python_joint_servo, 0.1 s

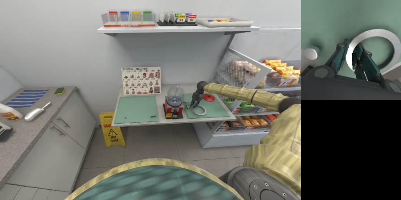R joints 86 74 74 92 88 70 89, 688 -605 32, 0 0 -100, -94 -33 0, 19. Torso joints 768. Base. Head -14 44. Camera 131 -21 760, 70 -17 -70, -24 -97 0
arm.servo_j([1.497, 1.286, 1.286, 1.599, 1.535, 1.215, 1.560])
arm.gripper.move(0.019)
torso.move(0.768)
base.move(0.000, 0.000, 0.000)
head.move(-0.242, 0.768)

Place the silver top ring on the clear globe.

arm.servo_j([1.548, 1.304, 1.296, 1.622, 1.546, 1.276, 1.560])
arm.gripper.move(0.009)
